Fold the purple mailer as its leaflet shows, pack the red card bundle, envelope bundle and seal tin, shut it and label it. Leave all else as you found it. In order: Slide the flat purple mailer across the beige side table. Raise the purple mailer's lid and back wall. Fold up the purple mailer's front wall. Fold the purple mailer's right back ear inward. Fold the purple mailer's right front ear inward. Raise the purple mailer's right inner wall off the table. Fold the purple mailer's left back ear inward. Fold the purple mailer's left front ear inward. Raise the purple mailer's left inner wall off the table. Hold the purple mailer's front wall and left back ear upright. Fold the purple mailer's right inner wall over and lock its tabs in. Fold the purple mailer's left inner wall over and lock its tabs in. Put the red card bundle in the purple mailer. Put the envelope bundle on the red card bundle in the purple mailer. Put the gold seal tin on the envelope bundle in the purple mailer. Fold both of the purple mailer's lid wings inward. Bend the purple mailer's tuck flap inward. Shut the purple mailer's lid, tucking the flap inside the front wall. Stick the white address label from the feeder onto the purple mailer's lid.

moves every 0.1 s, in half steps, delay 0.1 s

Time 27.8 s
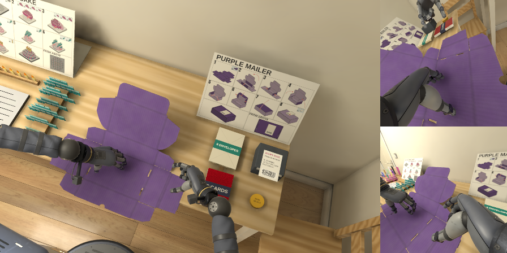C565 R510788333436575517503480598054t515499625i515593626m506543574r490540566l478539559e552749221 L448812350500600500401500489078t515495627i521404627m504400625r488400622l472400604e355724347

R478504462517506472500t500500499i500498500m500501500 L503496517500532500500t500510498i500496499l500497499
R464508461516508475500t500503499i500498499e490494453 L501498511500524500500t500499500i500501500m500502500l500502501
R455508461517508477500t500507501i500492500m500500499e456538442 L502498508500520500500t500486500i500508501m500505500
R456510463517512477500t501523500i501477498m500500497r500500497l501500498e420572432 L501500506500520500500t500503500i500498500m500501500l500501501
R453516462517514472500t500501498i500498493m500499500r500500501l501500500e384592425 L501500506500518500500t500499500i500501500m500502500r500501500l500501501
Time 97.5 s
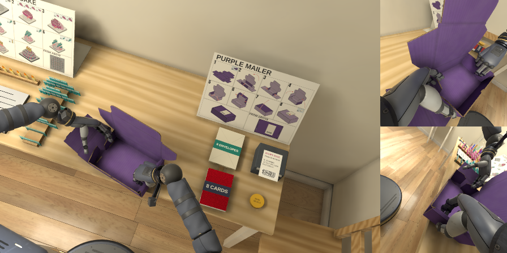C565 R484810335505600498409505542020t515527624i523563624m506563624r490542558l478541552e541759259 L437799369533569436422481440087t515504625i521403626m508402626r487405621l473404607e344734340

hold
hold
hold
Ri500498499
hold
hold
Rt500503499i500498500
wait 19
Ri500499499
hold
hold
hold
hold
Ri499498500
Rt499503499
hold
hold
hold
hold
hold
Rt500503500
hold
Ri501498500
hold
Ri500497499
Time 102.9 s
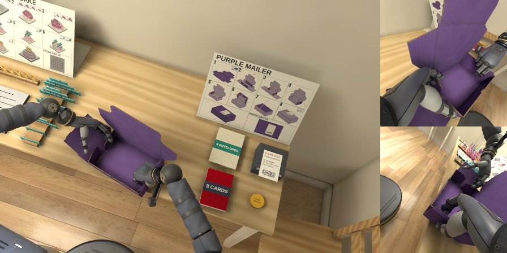C565 R484810335505600498409505542020t515528624i523563624m506563624r490542558l478541552e541759259 L437799369533569436422481440087t515504625i521403626m508402626r487405621l473404607e344734340

hold
Ri500498500
Rt500503500
hold
hold
hold
Ri500498499
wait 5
Rt500503499
Ri500499500
hold
hold
Ri500498500
hold
hold
hold
hold
Ri500498499
hold
Rt499503500
hold
hold
Ri499499499
Rt500503499
hold
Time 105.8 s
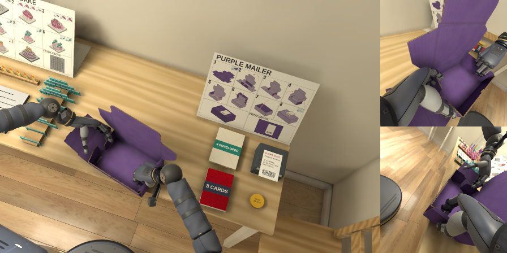C565 R484810335505600498409505542020t515528625i524563624m506563624r490542558l478541552e541759259 L437799369533569436422481440087t515504625i521403626m508402626r487405621l473404607e344734340

hold
Ri500498500
hold
Ri500497500
hold
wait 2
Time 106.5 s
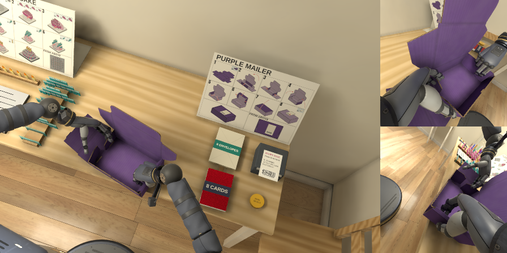C565 R484810335505600498409505542020t515528624i523562624m506563624r490542558l478541552e541759259 L437799369533569436422481440087t515504625i521403626m508402626r487405621l473404607e344734340

hold
Rt500502499
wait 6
Rt500503500
hold
hold
hold
Ri499499499
hold
hold
Ri500498500
hold
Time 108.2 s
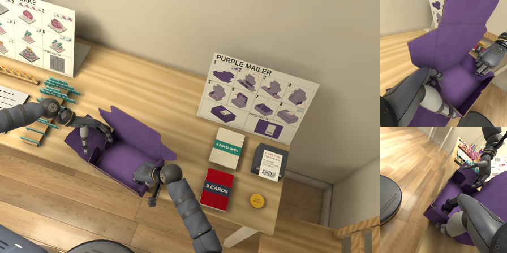C565 R484810335505600498409505542020t515528624i523563624m506563624r490542558l478541552e541759259 L437799369533569436422481440087t515504625i521403626m508402626r487405621l473404607e344734340

Rt500503499
hold
Ri500498499
hold
hold
Ri500498500
hold
hold
hold
hold
hold
Ri500498499
hold
Rt500503500
hold
hold
hold
hold
Ri500498500
hold
hold
hold
hold
Rt500503499
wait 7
Rt501503499i499499499
hold
hold
Rt500503499
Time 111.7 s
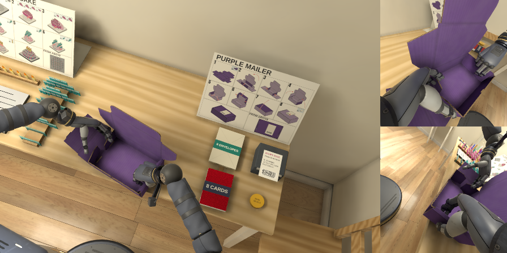C565 R484810335505600498409505542020t515528624i523563624m506563624r490542558l478541552e541759259 L437799369533569436422481440087t515504625i521403626m508402626r487405621l473404607e344734340

hold
hold
Ri500498500
Rt500503500
hold
hold
hold
Ri500498499
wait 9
Ri500497500
Rt500502499
hold
hold
hold
hold
Rt500503500i500499500
hold
Ri499499499
hold
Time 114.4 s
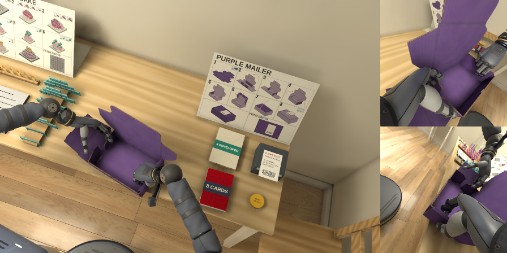C565 R484810335505600498409505542020t515528624i524562625m506563624r490542558l478541552e541759259 L437799369533569436422481440087t515504625i521403626m508402626r487405621l473404607e344734340

hold
hold
hold
Ri500498500
hold
hold
Ri500498499
hold
hold
hold
Rt499503499
Ri500498500
hold
hold
hold
hold
Rt500503499
Ri500498499
hold
Rt500503500
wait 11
Ri499499500
hold
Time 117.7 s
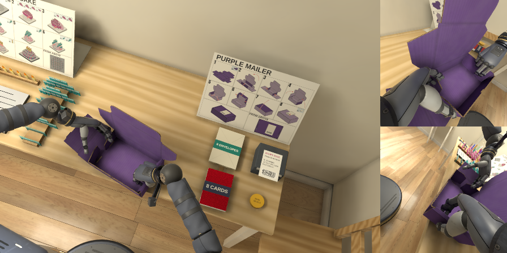C565 R484810335505600498409505542020t515528625i524563624m506563624r490542558l478541552e541759259 L437799369533569436422481440087t515504625i521403626m508402626r487405621l473404607e344734340

hold
Ri500498500
hold
Rt501502499
hold
Ri500498499
Rt500503499
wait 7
Rt500503500
Lt500497500i500501500m496500500
L503508501497500502500t500492501i500504501m497501500
L505508502497502502500t500494501r501501500l500501500
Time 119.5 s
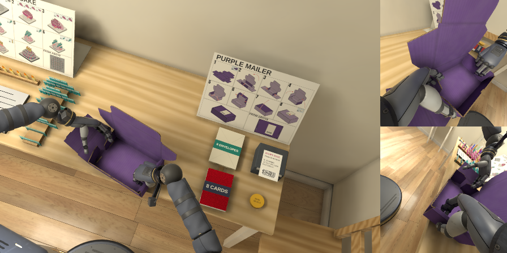C565 R484810335505600498409505542020t515528624i523563624m506563624r490542558l478541552e541759259 L437799369533569436422481440086t515503625i521403626m508402626r487405621l473404607e344734340

L510508501497504502500t500493501i500504501m497502500r501501500l500502501
L510508501497506502500t500498500i500501500m497500500r501501500
L510508501t500496500i500502500m497500500
L505508502497502502500t500497500i500502500m497500500
L502510499500502500500t500497500i500502500m497501500r500499500l500501500
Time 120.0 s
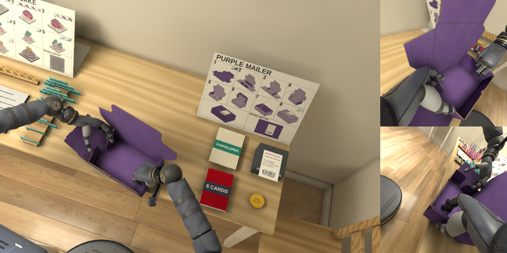C565 R484810335505600498409505542020t515528624i524563624m506563624r490542558l478541552e541759259 L439799369530569434420481443073t515495626i521408627m507405625r487409621l473406607e347735341

L498510497505500497500t500497500i500502500r500499500
L497512495510500494500m497501500r500499500l500501500
Rt499503499 L496512493515498489500i500502500m497502500r500499500
L499512494514496488500t500499499r500499500l500501501
L499510494510492490500r500499500
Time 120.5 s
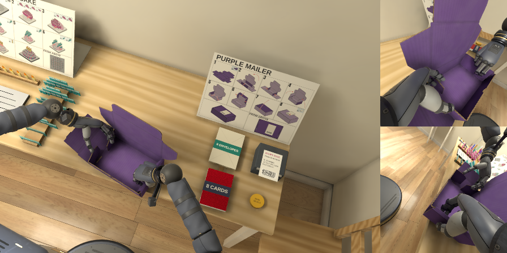C565 R484810335505600498409505542020t515528624i524563624m506563624r490542558l478541552e541759259 L439801369535573441419492442068t517491626i521411627m506405625r487411621l473408608e344737338

L502512495505484493500t498498499i500501499m499503500r501500500l500502501
L503512494502480495500t498497499i500503499m499505500r501502500l500503501e479502487
L504508495500480496500t499496499i500504499m498507500
L503506498498484497500t500494500i500506500m498508500
Rt500503500 L503506498t500493500i500505500m498509500
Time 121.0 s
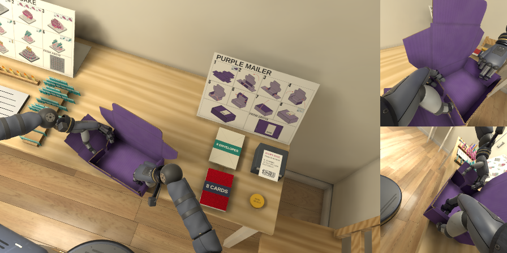C565 R484810335505600498409505542020t515528624i523563624m506563624r490542558l478541552e541759259 L440802369545573449426499433061t515487625i521415626m506408625r487414621l473411609e340738336

Lt500497500i500502500
L500506496498498501500t500502500i500499500m497505500
Rt501503499 Lt500505500i500497500
L499504498t500505500m497503500
L499504498t500504500i500498500
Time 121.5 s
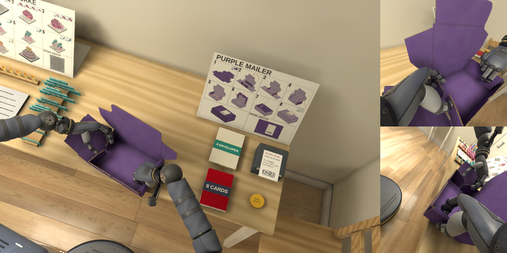C565 R484810335505600498409505542020t515528625i523563624m506563624r490542558l478541552e541759259 L441802369548573451428500430055t515485625i521418626m507412625r487417621l473411609e339738335

Rt500502499i499500500m500501500r500500502l500500502 Lt500504500i500498500
R502502503497498495500i500502501m500502501r500498503
R506504506496496489500t500503500m500501501r500498508l501498507
R508504509494496485500t500507499i500498500m500498500r500499505l501498505 Lt501502500
R508504509493496483500t501516496i499492498m500493497r500500501l501499501 Lm498502500
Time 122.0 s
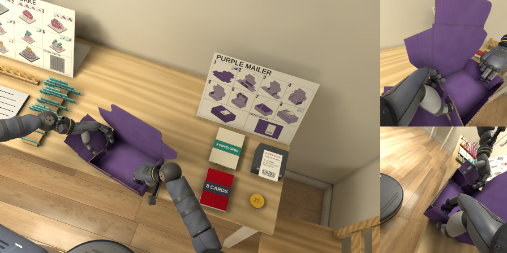C565 R485810336510599496409511540021t515529624i523565625m506564625r490540563l479540557e540758262 L441802369548573451428500430062t514490625i521415626m506412625r487417621l473411609e339738335

R508502509494498485500t503528489i498485495m500487494r500500497l500500498
R504500507493500488500t504537481i497481492m499484492r500500497
R500500504t504536481i498486494m499489495r500500497l500500498 Lt500498500i500501500m498503500
Rt504536480i499489495m500492497r500500497l501501498 Lt500497500
Rt504536481l501501498 Lt500496500m498504500
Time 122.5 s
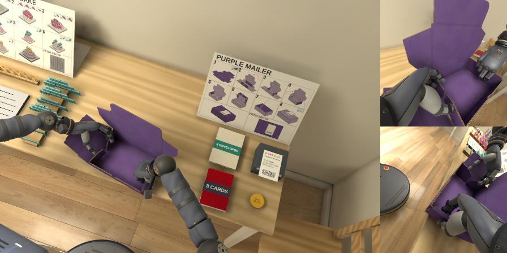C565 R486811337521597491410523538004t516536623i521555622m505554621r490542562l479540556e538758267 L441802369548573451428500430063t515491625i521415626m506411625r487416621l473411609e339738335

Rr500501497l500501498 Lt501498500
R500500500502500503500t503535481i498488495m499490496l500500498 Lt501500500m498503500
R500500500504500507500r500501497l500500498
R503498501506500515500 Lt501501500i500499500
R503496498507500521500 Lt501498500i500505500m498507500r500508501l500511500
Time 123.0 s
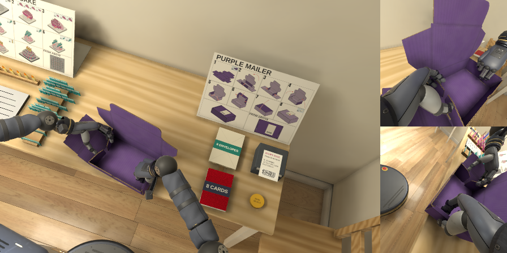C565 R486811337518598493410519539004t517537623i522556623m507556622r490543558l479541553e539758265 L441802369548573451429500430060t515489625i521416626m506412625r487416621l473411609e339738335

R505496497510500526500t502533482i498486494r499500499l500501499
R505496497512500530500
R508496498512502530500 Lt500503500i500495500m499500500r501491500l499491500
R506498499510502526500t502534481
R506500499506502519500 Ll500493499
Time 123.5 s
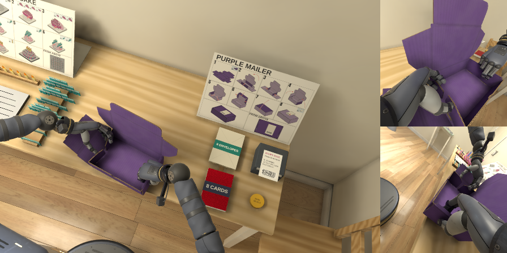C565 R486809337495600503408495538003t516537623i522556623m507555623r489545557l478542551e542759257 L441802369548573451429500430056t515488625i521419626m505415626r487423622l472418610e339738335

hold
R503504501496504497500
R500506500491504489500 Lm498503500
R500504500492502491500
R500504500t501534481
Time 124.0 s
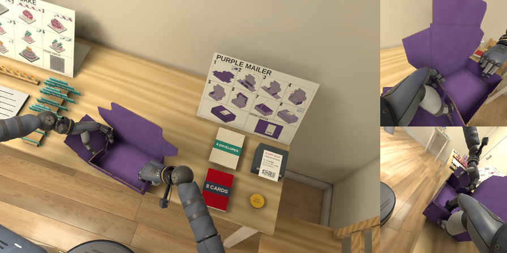C565 R487809337494600504408493539003t516537623i522556623m507555623r489544557l478542551e542759256 L441802369548573451428500430063t515491625i521415626m506411626r488419621l472411609e339738335

Lt501497500i500501500m498504500
Lt501495500i500502500
Lt501495500i500503500r500495500
Lt500498500i500501500
Lt500501500i500499500
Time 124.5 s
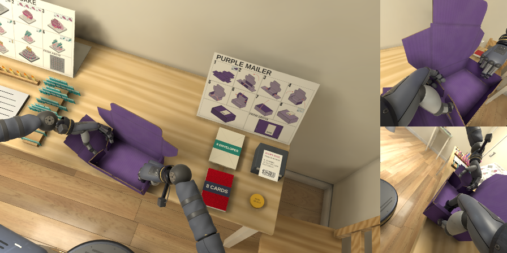C565 R487809337496600503408495539003t516537623i522556623m507555623r489544556l478542551e542759256 L441802369548573451428500430059t515488625i521417626m506411626r488418621l472411609e339738335

Rt500531484i500490495m499492495 L500500500t500502500
R501506502497500499500t498523489i500493497m499495497r500499499 L498488501t500503500m498503500
R501510502496498497500t497516494i501498499m499499499 L497474502i500499500
R501514502495498496500t496511496i501500500m499501500 L494466501498498501500
R500514500494498494500t496508497i501501500m500502501 L488470495498492501500
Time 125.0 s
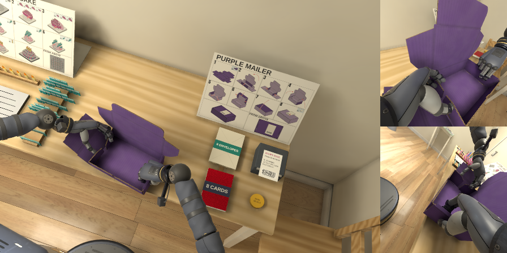C565 R487810337498600502407497538005t515537623i523557623m506556623r489544555l478542551e542759257 L440798369548573450429499430062t515490625i521415626m506411626r487418621l472411609e338736336

R499518498494498494500t496505498m500502501 L483480478497480502500
R499520498494496494500t497503499m500502501 L475490464495468503500t500501500e457436497
R501520497t498502499i500501500 L476494461495470503500e467428503
R503520498496498497500t502503499i499502501r500500502 L482496469496480500500e481446504
R505520497t503505499i499500501m500498500 L488500475497488499500t501498500i500501500e488468500
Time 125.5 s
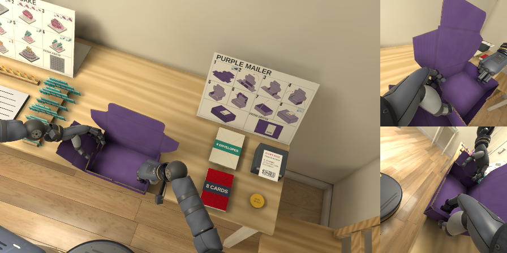C565 R486811337503600500407503536009t513535623i524559624m506560624r489543554l478542551e541759260 L435794362555573458443495418063t514491625i521415626m507410626r486417621l472411609e330723335

R505520497t502504500m500498500l500500501 L489502476496490500500t501496500m497505499e484486493
Ri500499500r500499503 L491500475496490500500t501496500i500502500e477514479
Rm500499500 L486504476497492499500t500498500i500501500e467532466
Rr500499504l501499501 L478512473498494501500t500501500
R504522495i500501500 L479520475t500505500i500497500m498504500
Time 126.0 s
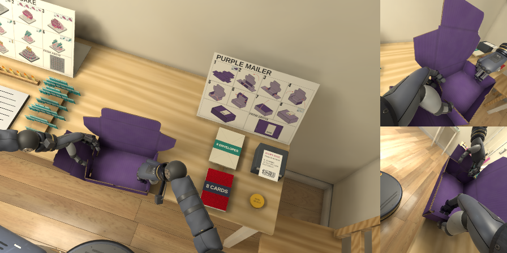C565 R487811338504600501406504535011t514532625i523559625m506559625r490543554l478542551e541759260 L431794355558572461449494414059t515487625i521417626m506410626r486416621l472411609e325722332

R504522495l501500501 L491522484m498504499
Rt502507498l501500501 L501520493m498505499r502497501
L503514501m497506499r503496501
Lm497507499
Lm497508499
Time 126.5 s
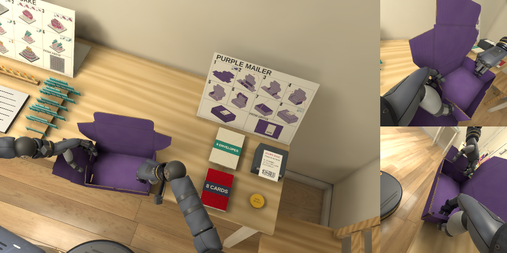C565 R486811338505600501406504535014t513530625i523560625m506558625r490543555l478541553e541759260 L429798351558572462450494414065t515492625i521414626m507410625r487415622l472411609e322727328

R504502503500500500500 L504502503500500500500m497509499r503495500
Rr500499503 Lm496509499
Rr500499502 Lm496509499r503494500
Rm500499499 Lm496508499r503493500
L498498501m496508499r503492500
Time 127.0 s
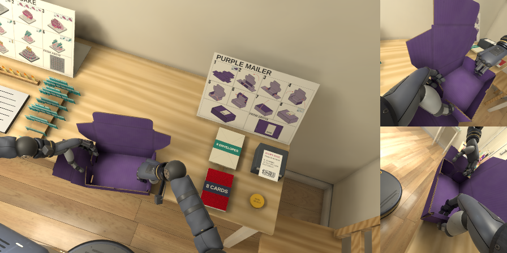C565 R487810338506600503406504534014t513530625i523560625m506560625r490543557l478541553e541758260 L430799351557572461450494414064t515492625i521414626m506412625r487417621l472411609e322727328

Lm496509499r503491500
hold
Lm495509499r504490500
R501514497495502503500 L505508502m495510498r504489500
R502524495491504505500 L513520499497498499500
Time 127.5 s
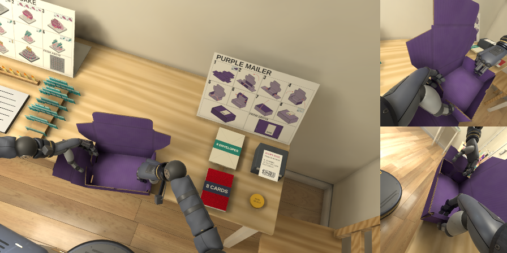C565 R487810338505600502406504534015t513530625i523560625m506560625r490543557l478541553e541758260 L430799351557572461450494414064t515492625i521414626m505412626r487416621l472411609e322727328

R505526493489504504500 L516524500497496499500r505488500
R507526492 L514522501
L509520500m496511498r504487500
L509520500r503485500
hold
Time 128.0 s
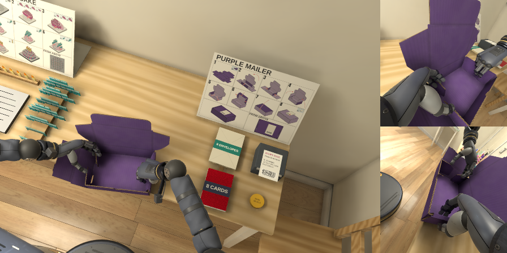C565 R486810338504600500407504535016t512529625i523560625m506560625r490543556l478541553e540759261 L433800351559572463451495413064t516492625i521414626m505412625r489418621l472411609e324732327

Lt498501500r502484500
Lm495512497r502483500
Lt497501499r502482500
Lr501481500
Lm495513497r501480500
Lt497500500r501479499
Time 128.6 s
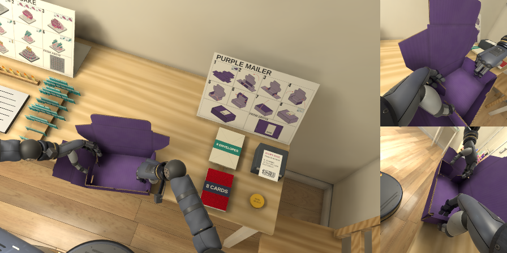C565 R486810338504600500407504535016t512529625i523560625m506560625r490543556l478541553e540759261 L433800351559572463451495413065t516493624i521414626m504412626r488418621l472411609e324733327

L502518499t497502500i500498500m495512497r501476499l500499500
R509522495 L502514499488500502500r501475498
R511518499 L503508501479498503500r501474498l500499500
R511514503 L503502505473496506500t499504500i500498499m495511497r501472497l500498499
R512510505 L503500505473494506500t501502500r502472497
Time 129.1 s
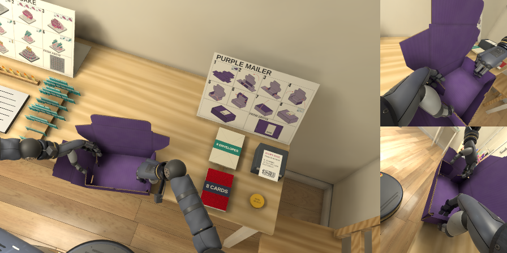C565 R486810338504600499406504535016t512529625i523560625m506560625r490543556l478541553e540759262 L433800351559570460452490413068t513494624i521412626m504411625r487415622l472410609e324730329

R512510505 L504502503481492504500t502504500i500495500m494508498r503469494l500496498
R512510505497500502500 L502506503489490501500t502501501i500498501m495512498r503472495l500497499
R508510502 L499508503493490499500t501506500i500494500m494507499r504467492l500493497
R507510501497498502500 L497508504496488500500t501502500i500499500m494511499r504471493l499495498
R507510501497496502500t503508498 L497508506497488499500t500508500i500492500m493505500r504464489l499493497
